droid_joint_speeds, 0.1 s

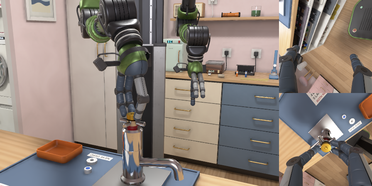R joints -20 28 71 8 -60 168, 665 4 191, 0 0 -100, -86 -50 -1, 29, tips 0 -24 145, 12 22 147, -12 23 147. L joints 0 -39 129 0 -104 0, 253 221 121, 44 0 -90, -90 0 -44, 126, tips 0 75 145, 12 -74 147, -12 -74 147. Torso joints 816. Base. Camera 1268 41 375, -97 -3 -22, -3 100 0

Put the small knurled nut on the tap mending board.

[0.00, 0.00, 0.01, -0.01, 0.00, 0.01, 0.77, 0.000, 0.000, 0.000, 0.000, 0.000, 0.000, 0.000, 0.000, 0.000, 0.01, -0.01, 0.00, 0.00, 0.01, -0.01, 0.00, 0.000, 0.000, 0.000, 0.000, 0.000, 0.000, 0.000, 0.000, 0.000, 0.000, 0.000, 0.000, 0.00]
